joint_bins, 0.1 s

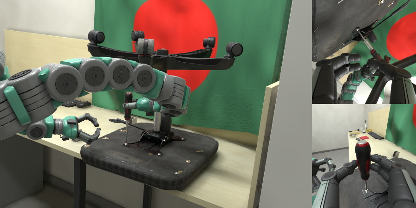R joints 45 22 -7 11 -102 -32 157, 784 -344 244, 39 89 -25, 91 -41 -1, 25, tips 0 -21 144, 12 21 146, -12 20 146. L joints -30 16 -12 30 5 -24 -113, 683 -266 156, 75 -65 -13, 57 53 63, 12, tips 0 15 129, 12 -14 130, -12 -14 130. Camera -406 -931 591, 90 36 -25, 39 -92 7

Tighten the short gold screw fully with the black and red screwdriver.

128 128 128 128 128 128 128 21 128 128 128 128 128 128 128 128 128 128 128 128 128 128 128 128 25 128 128 128 128 128 128 128 128 128
